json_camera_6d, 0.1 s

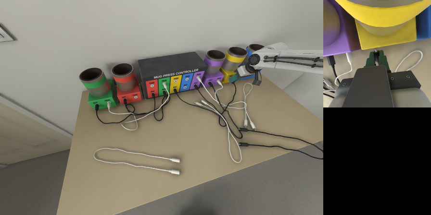R 446 -172 673, -10 25 96, 96 -21 16, 16. Base. Head -14 54. Camera 497, 0 -58 -81
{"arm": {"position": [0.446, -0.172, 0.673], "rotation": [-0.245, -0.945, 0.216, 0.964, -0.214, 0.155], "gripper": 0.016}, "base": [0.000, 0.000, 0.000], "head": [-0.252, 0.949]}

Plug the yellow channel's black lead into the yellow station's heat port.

{"arm": {"position": [0.449, -0.164, 0.664], "rotation": [-0.245, -0.945, 0.216, 0.964, -0.215, 0.155], "gripper": 0.000}, "base": [0.000, 0.000, 0.000], "head": [-0.254, 0.950]}
